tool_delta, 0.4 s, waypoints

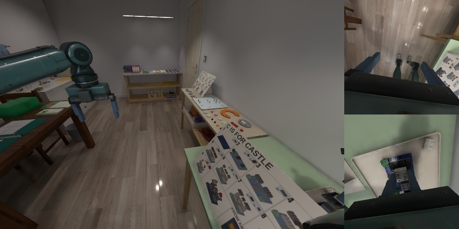R 598 442 191, 0 100 0, 99 0 14, 30. L -274 227 371, 0 100 0, 98 0 19, 110. Base. Camera 572, 0 51 86, 100 0 0

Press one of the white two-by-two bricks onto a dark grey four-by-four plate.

R500500509501499500470 L500500500 B500500500
